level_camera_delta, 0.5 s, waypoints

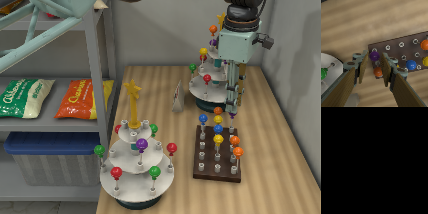R 223 568 828, 5 100 -1, -48 2 -88, 32. Base. Camera 704, 0 58 82, 100 0 0

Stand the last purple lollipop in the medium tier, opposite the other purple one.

R500520500500500500500
